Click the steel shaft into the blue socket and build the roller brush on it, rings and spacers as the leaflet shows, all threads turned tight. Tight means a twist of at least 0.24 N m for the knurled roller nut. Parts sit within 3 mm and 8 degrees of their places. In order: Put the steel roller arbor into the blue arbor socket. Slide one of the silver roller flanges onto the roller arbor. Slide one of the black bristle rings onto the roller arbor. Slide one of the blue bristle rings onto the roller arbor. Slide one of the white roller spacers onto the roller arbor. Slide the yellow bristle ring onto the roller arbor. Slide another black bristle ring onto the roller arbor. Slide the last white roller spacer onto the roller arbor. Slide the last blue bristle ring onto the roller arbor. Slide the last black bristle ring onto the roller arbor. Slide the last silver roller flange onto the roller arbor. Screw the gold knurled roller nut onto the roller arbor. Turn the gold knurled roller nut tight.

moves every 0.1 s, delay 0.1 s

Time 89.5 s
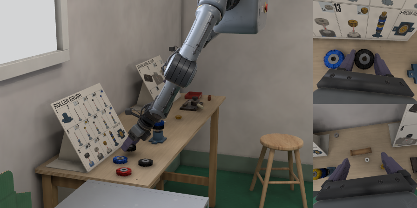C515 R516622832442580515525500597094e612538872 L470668717447580529549500587056e521571633

L511458519500509499500
L513460522500514500500
L514460525500515500500
L517459527500515500500
L517458528500514500500
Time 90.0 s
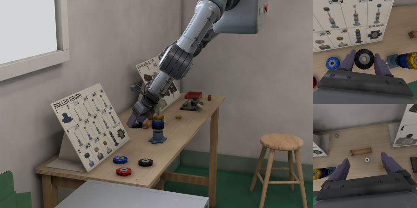C515 R516622832442580515525500597094e612538872 L478645729455580540567500574056e517563626

L517458528501513499500
L518460529500514499500
L519463530500515500500
L521470534500514500500
L523478537500512499500
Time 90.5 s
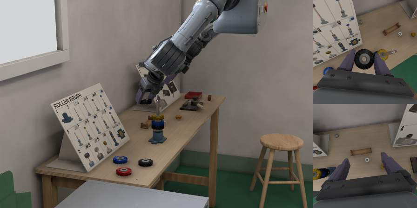C515 R516622832442580515525500597094e612538872 L488623745467580551584500554056e511560628

L524487539500509499500
L524495538500507500500
L519500531500506500500
L513502521500504500500
L506502510
